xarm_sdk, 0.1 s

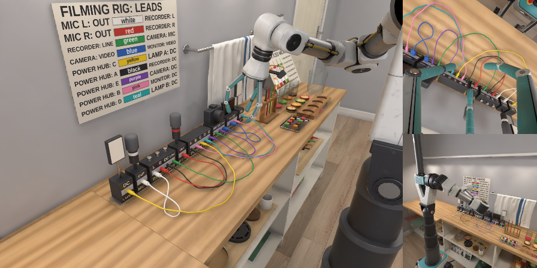R 450 -240 227, 26 -1 -97, 1 100 0, 72, tips 0 -42 200, 37 21 200, -37 21 200. Base. Camera 48 555 600, 52 -72 -46, -81 -59 0
arm.set_servo_cartesian([449.5, -239.7, 227.1, -179.9, 14.9, 179.4])
arm.set_gripper_position(349)
arm.move_thumb(0.0, -41.9, 199.6)
arm.move_index(36.8, 21.5, 199.6)
arm.move_middle(-36.8, 21.4, 199.7)
base.move(0.0, 0.0, 0.0)

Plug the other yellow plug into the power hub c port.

finish()
